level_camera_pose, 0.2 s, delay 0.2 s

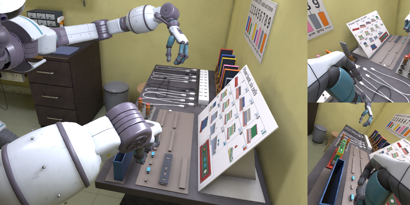R -1 504 545, 5 99 11, 43 -12 89, 0, tips 24 46 133, 27 70 135, 9 56 78. L 116 409 1155, -21 95 -22, -73 -1 68, 30, tips 21 -33 153, 30 -84 155, 6 -83 154. Base. Camera 578, 2 50 87, 100 -4 0
R500626386505599511543488589000t500500500i500500500m500500500 L529602539479595478427499568030t500500500i500500500m500500500 B500500500

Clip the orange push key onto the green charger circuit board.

R496622403509599508578488561000t502508495i502493496 Lm500501500
